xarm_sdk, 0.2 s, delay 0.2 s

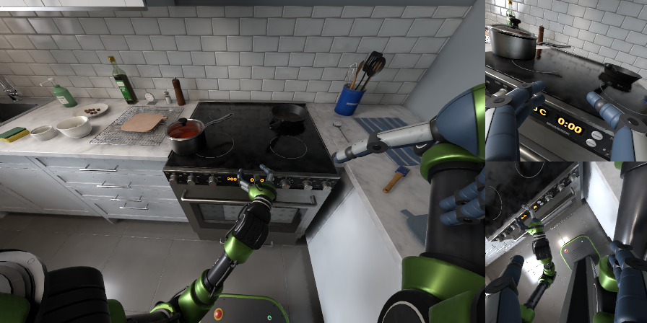R 266 -200 1254, 27 8 -96, -45 -87 -19, 126, tips 0 -75 146, 12 74 147, -12 74 147. L 530 -11 975, 95 29 -14, 31 -94 17, 63, tips 0 41 145, 12 -40 147, -12 -40 147. Camera 114 3 1431, 71 4 -70, 5 -100 0
right.set_servo_cartesian([265.7, -200.0, 1254.4, -168.5, -11.4, -29.7])
right.set_gripper_position(850)
right.move_thumb(0.0, -74.8, 145.6)
right.move_index(11.5, 73.6, 146.7)
right.move_middle(-11.5, 73.6, 146.7)
left.set_servo_cartesian([530.3, -11.4, 974.6, 129.0, -77.4, 68.6])
left.set_gripper_position(425)
left.move_thumb(0.0, 40.6, 145.3)
left.move_index(11.5, -39.6, 146.6)
left.move_middle(-11.5, -39.6, 147.0)

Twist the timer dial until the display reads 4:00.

right.set_servo_cartesian([266.1, -199.9, 1254.4, -168.5, -11.5, -29.7])
left.set_servo_cartesian([489.4, -103.3, 908.4, 109.0, -85.6, 76.1])
left.set_gripper_position(429)
left.move_index(11.5, -40.0, 146.6)
left.move_middle(-11.5, -39.9, 147.0)
